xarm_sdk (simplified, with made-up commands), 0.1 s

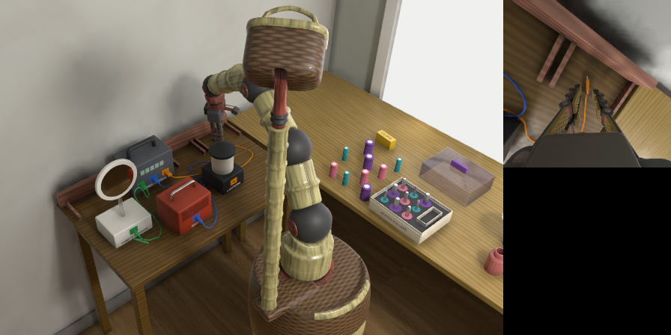R 763 -154 821, 13 -15 -98, 63 -75 20, 24. Base. Camera -783 827 2221, 61 -45 -65, -58 -81 2
arm.set_servo_cartesian([763.3, -154.3, 821.1, 168.7, 0.0, 40.3])
arm.set_gripper_position(152)
base.move(0.0, 0.0, 0.0)

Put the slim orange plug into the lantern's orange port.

arm.set_servo_cartesian([761.6, -151.3, 823.3, 160.7, 0.5, 40.3])
